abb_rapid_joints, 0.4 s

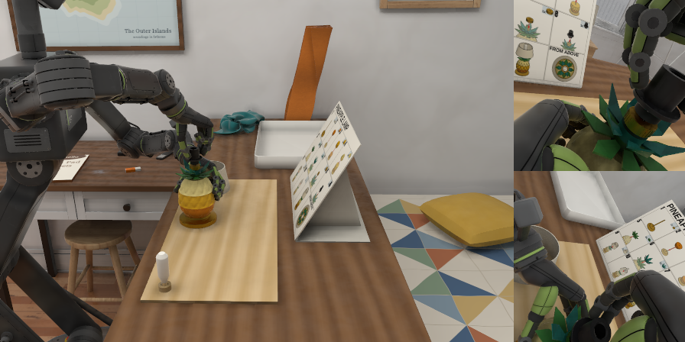R joints 121 55 -120 126 -100 44 -142, 425 -109 209, 1 1 -100, 77 63 1, 28, tips 15 26 124, 23 69 125, 6 70 125, -10 40 66, -22 39 59. L joints 30 18 -51 104 47 -41 61, 427 -105 97, -23 -85 -47, -97 26 0, 91, tips 16 10 124, 22 -95 126, 5 -98 126, -12 -97 122, -28 -93 107. Torso joints 464. Base. Camera 458 -1341 650, 10 92 -38, 99 -11 -1
T_ROB_R: MoveAbsJ [121.4,54.8,-119.8,126.2,-99.7,43.6,-142.1], vmax, fine, tool0;
T_ROB_R: g_MoveTo 28.1;
T_ROB_R: Set_thumb [15.2,26.1,124.0];
T_ROB_R: Set_index [23.4,68.8,125.1];
T_ROB_R: Set_middle [6.0,69.5,125.2];
T_ROB_R: Set_ring [-9.7,40.4,65.8];
T_ROB_R: Set_little [-21.6,39.1,59.0];
T_ROB_L: MoveAbsJ [30.1,18.0,-51.5,103.8,46.7,-41.2,60.6], vmax, fine, tool0;
T_ROB_L: g_MoveTo 91.5;
T_ROB_L: Set_thumb [15.6,9.7,123.8];
T_ROB_L: Set_index [21.7,-95.2,125.7];
T_ROB_L: Set_middle [4.6,-98.4,126.3];
T_ROB_L: Set_ring [-12.0,-97.4,122.4];
T_ROB_L: Set_little [-27.8,-93.3,107.5];
Set_torso [464.1];
Set_base [0.0,0.0,0.0];

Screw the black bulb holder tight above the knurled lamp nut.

T_ROB_R: MoveAbsJ [121.8,52.8,-119.4,128.8,-108.2,49.7,-122.8], vmax, fine, tool0;
T_ROB_R: g_MoveTo 21.6;
T_ROB_R: Set_thumb [15.1,28.1,123.7];
T_ROB_R: Set_index [23.5,62.9,125.2];
T_ROB_R: Set_middle [6.0,62.4,125.1];
T_ROB_R: Set_ring [-10.7,40.4,66.1];
T_ROB_R: Set_little [-21.1,38.9,58.6];
T_ROB_L: MoveAbsJ [29.9,17.9,-51.6,103.6,46.5,-40.8,60.3], vmax, fine, tool0;
T_ROB_L: g_MoveTo 76.8;
T_ROB_L: Set_thumb [11.7,-19.0,127.7];
T_ROB_L: Set_index [20.2,-73.7,125.7];
T_ROB_L: Set_middle [4.2,-88.4,126.3];
T_ROB_L: Set_ring [-11.6,-93.3,122.8];
T_ROB_L: Set_little [-27.8,-93.2,107.5];
Set_base [0.1,0.0,0.0];
